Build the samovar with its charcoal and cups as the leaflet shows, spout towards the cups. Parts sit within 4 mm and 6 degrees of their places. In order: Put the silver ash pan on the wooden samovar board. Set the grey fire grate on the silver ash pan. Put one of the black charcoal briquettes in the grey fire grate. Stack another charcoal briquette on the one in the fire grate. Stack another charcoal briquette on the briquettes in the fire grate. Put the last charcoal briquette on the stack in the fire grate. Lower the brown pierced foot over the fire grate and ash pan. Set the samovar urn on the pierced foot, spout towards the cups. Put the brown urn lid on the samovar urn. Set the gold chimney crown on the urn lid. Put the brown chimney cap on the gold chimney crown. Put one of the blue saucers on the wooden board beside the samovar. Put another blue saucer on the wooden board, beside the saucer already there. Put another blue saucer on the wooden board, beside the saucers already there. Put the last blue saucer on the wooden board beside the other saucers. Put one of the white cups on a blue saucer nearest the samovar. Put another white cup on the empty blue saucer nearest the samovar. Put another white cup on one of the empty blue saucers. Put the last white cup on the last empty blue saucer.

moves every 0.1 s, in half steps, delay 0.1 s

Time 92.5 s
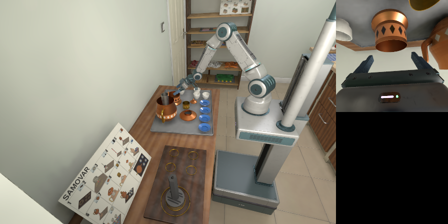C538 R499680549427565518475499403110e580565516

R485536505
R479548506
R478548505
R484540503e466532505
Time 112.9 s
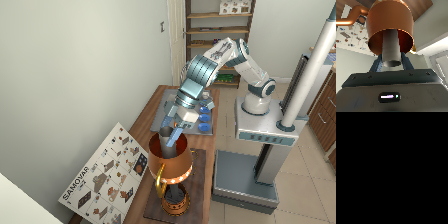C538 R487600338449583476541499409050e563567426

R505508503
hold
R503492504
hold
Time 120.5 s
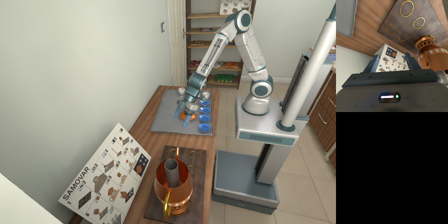C538 R501650417458588476549500413074e580547477

R528538603502500498500e522502557
R528538603503500495500
R526538605
R528538604501498496500
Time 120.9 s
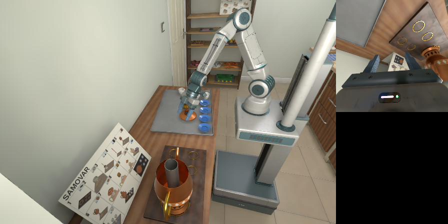C538 R507658439460589477550500413074e585547489

R528538603501498496500
R528538603
R528538603504500497500
R528536604504500497500
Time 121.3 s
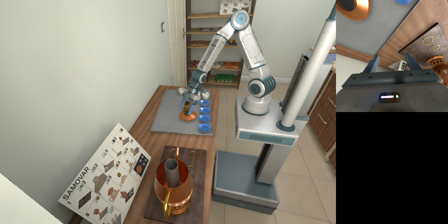C538 R512666460462590477551499414074e590551504

R528536604503500495500e534536577
R528538604e537542580
R528538603504498497500e540544575
R525538599504498497500e538544566
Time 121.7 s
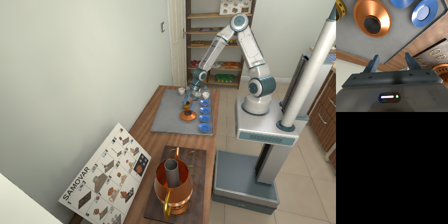C538 R518674482465591478551499414074e597558519

R518544578
R509550553502500498500
R501546522
R497534505
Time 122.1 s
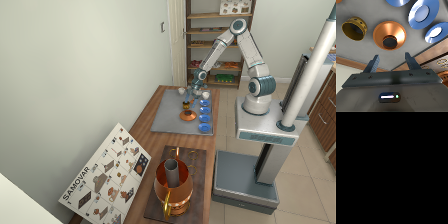C538 R522683499466592479552500414074e602567530

R498518498
hold
hold
hold
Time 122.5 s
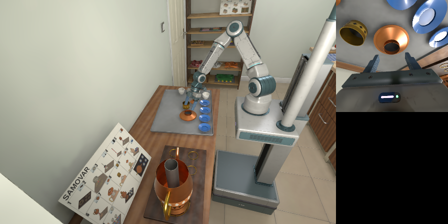C538 R522688499466592480552500414074e598568530

hold
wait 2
R495518497
R493536495
R491546494
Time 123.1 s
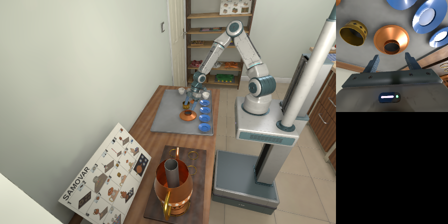C538 R521689499466592480552500414074e596569530

R491546496
R493538497
R495528497
R498514498
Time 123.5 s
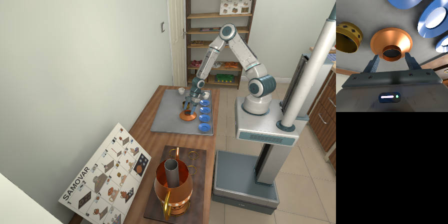C538 R519698498467592479552500414074e586571527

hold
hold
R500498500500500500460
R500500500500500500460
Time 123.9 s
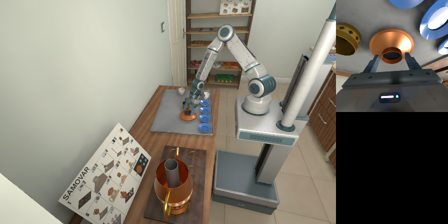C538 R519700498466592480552500414074e584571526

R500500500500500500460
R500500502500500500490
R500500502500500500490
R500500500500500500490
R500500500
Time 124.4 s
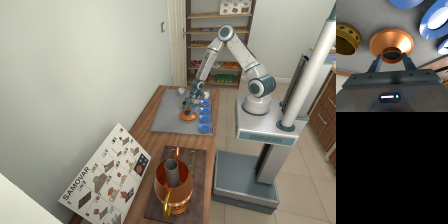C538 R519700498466592479552500414057e584572526

hold
hold
hold
hold
R500476498
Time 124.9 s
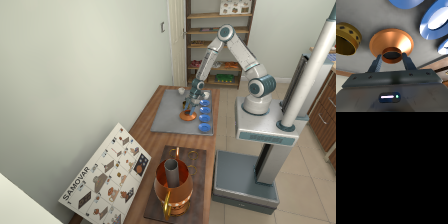C538 R519700498466592480552500414057e584571526

R498452492
R496432470
R490426443500498500500e524464479
R483430418e506462462
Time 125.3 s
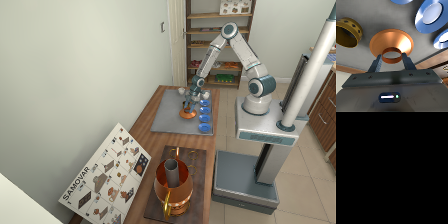C538 R519692496466592480552500414057e590568526

R481438408500496500500e489462449
R481444402498496500500e484462442
R481446402498496500500e484466444
R481446402500496500500e485472446
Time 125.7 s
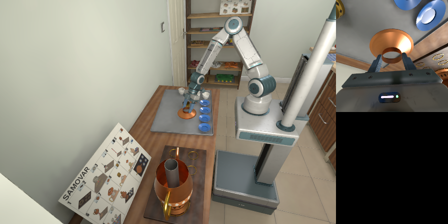C538 R515678477467592479554500416057e589560516

R479444402500496500500e485474450
R479444402500496500500
R482444404498496500500
R481444402498496500500
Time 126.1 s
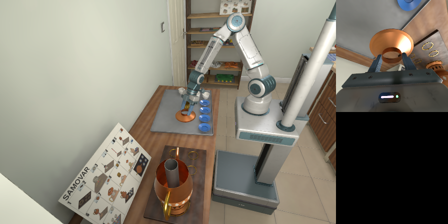C538 R511667457468592478556500417057e585554505

R481444402500496500500
R481444402500496500500
R481444402500496500500
R482444404498494502500e478500462
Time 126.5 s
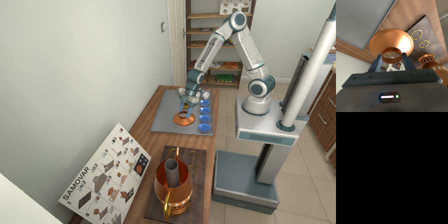C538 R508656436469592478558500418057e582551495

R481444402e476502462
R480444404500496500500
R479444402500496500500
R481444402500496500500
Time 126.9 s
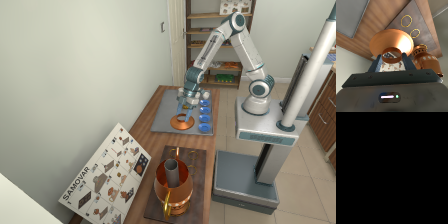C538 R504644416469592477560500420057e577551486

R481444402498496500500
R482444404498496500500
R482444404500496502500e463518449
R481444402500496502500e461522443
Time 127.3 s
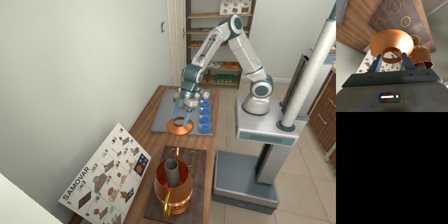C538 R500633396471592475563499422057e570552476

R481448402498496500500
R481452400498496500500
R481456398
R480464394500496502500
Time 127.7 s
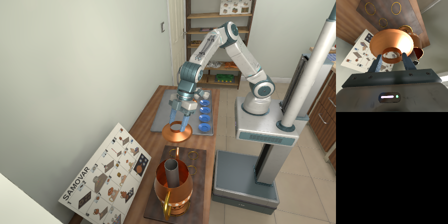C538 R496622375471592475565499424057e562558463

R479470392500494502500
R479474390
R480480394498496500500
R484500413
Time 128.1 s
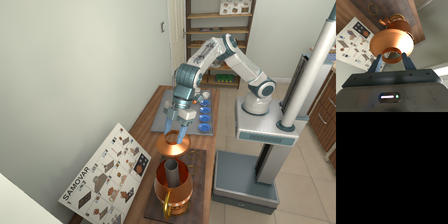C538 R492616353472593475567500426057e556567442

R488520441e486546442
R492528473
R496526493
R500516502
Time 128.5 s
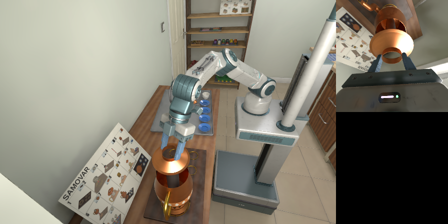C538 R489619339472592474568500427057e553576428

hold
hold
R500498500500498500500
hold
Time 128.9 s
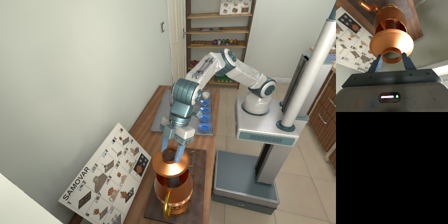C538 R489621339472592473568499427057e553577429

hold
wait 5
R500512502
R500526502
R500534502
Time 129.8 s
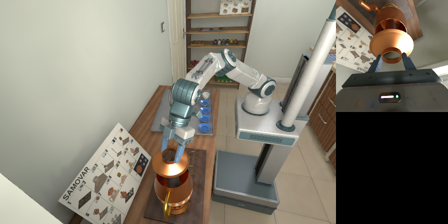C538 R489622339472592473569499427057e552577429

R500532502
R502536502
R500540502
R500544500
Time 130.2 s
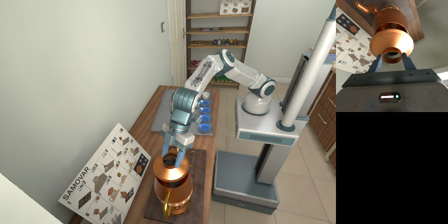C538 R489630339472592473569500427057e551578431

R500542500
R502532500
R502522502
R502510502
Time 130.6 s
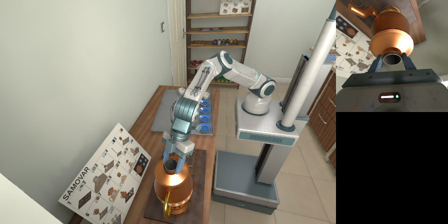C538 R489638339472592473569500427057e550579431

hold
R500500500
R500500500500500500500
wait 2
R500500500500500500517
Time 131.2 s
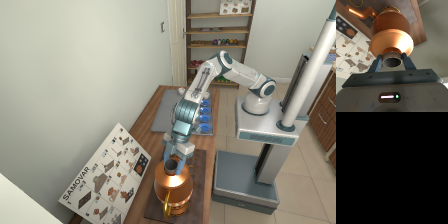C538 R489640339472592473569500427057e550579431

hold
hold
hold
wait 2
R503476505
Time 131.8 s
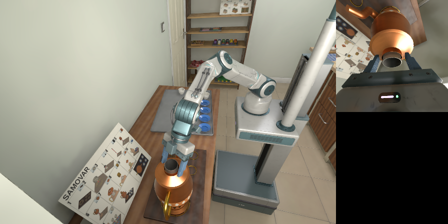C538 R489640339472592473569500427074e550579431

R509452514
R517438541500504500500e515460542
R521448571500506500500
R520480596500508500500
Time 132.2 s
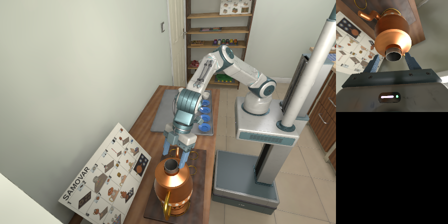C538 R491631345471592474567500426074e552575435

R521512608500510498500
R519530610500510498500
R517532611500510500500e531460581
R519534610502510500500e534464577
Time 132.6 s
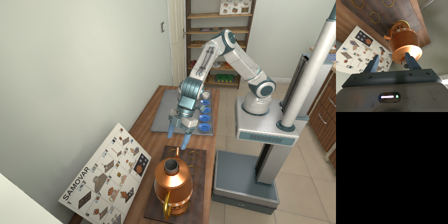C538 R495633367469592475562500422074e557563453

R520534612502510498500
R517534611500510498500
R517534611500510500496
R520534612502510500500
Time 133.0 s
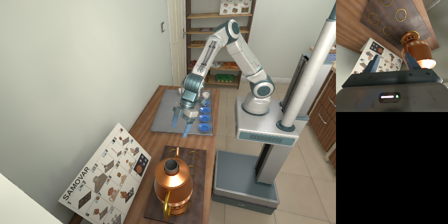C538 R499640390468592477556499417074e566555468

R519534610502512498500e544478552
R517534611500512498500e539484551
R517534611500510500500e540484547
R519532610500510500500e542486542
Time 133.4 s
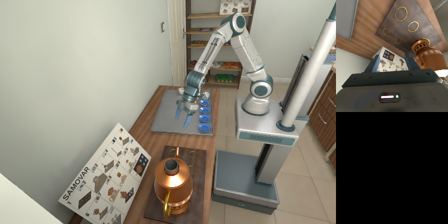C538 R502647413466592480549499413070e575550478

R519532610502510500500e539488539
R518534613502510500500e537492539
R517534611500510500500
R519534610500512500500
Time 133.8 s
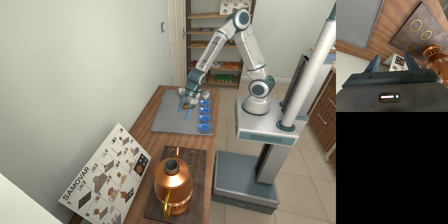C538 R506654436465592483543500410070e583547487

R519534610500512500500
R517534611500510500500
R517532611500510498500
R519532612502510498500e523514550
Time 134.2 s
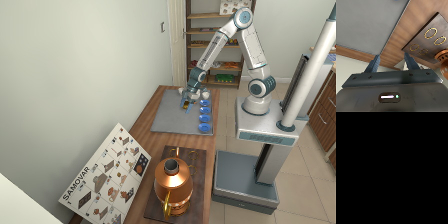C538 R510661459463592485536499407070e590547495

R519534612502510500500e523516550
R519534610500510500500e523518552
R517534611500512500500e523520552
R520534612500512500500e524524554
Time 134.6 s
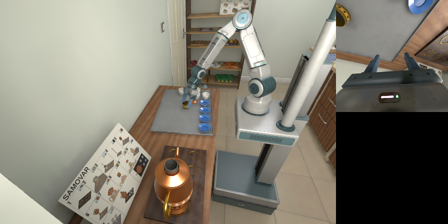C538 R514668482463592488529499404070e595551506

R519532610502510500500e526526556
R519532610502510500500
R517534611500512500500
R520534612500512500500
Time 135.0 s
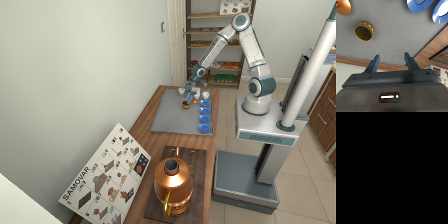C538 R518675505462592491522499402070e600557518

R519534608500510500500
R512542587500508500500
R505548562500506500500
R496544531502504500500
